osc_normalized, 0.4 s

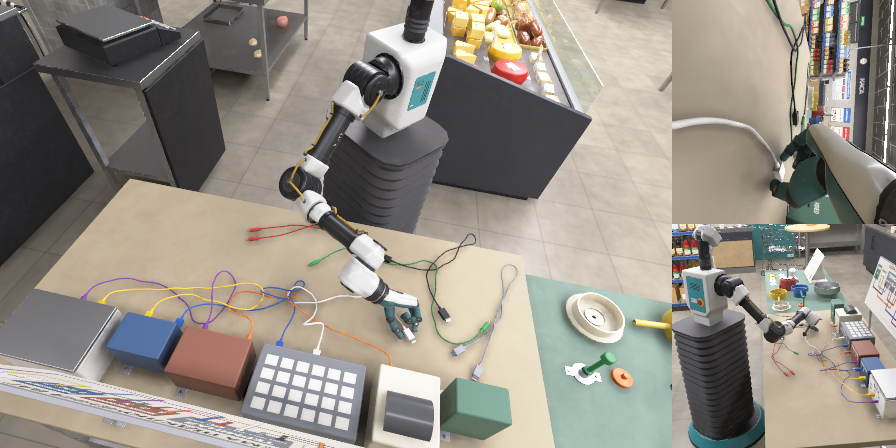R 517 -406 13, 69 -15 -71, 22 98 0, 16, tips 15 25 125, 15 69 126, 6 43 74, -10 41 66, -22 39 59. Base. Camera 688 -861 910, -48 45 -75, 62 78 7

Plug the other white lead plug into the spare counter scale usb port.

[0.000, 0.001, -0.003, 0.000, 0.000, 0.000, 0.85, -0.002, 0.037, 0.000, 0.003, -0.044, 0.005, 0.000, 0.000, 0.000, 0.000, 0.000, 0.000, 0.000, 0.000, 0.000, 0.000, 0.000, 0.000]
